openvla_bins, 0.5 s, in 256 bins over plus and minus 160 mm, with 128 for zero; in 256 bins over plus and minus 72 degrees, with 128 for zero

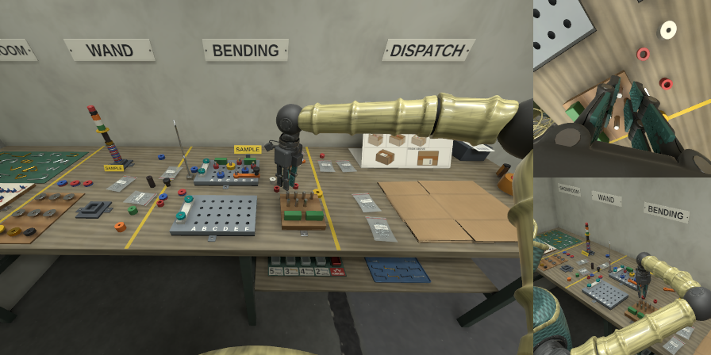R 69 16 722, -1 79 61, 72 -42 56, 18. Base. Head 7 37. Camera 1321, 0 -80 -60

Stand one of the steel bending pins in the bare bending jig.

128 150 146 127 128 127 42 128 128 128 128 128
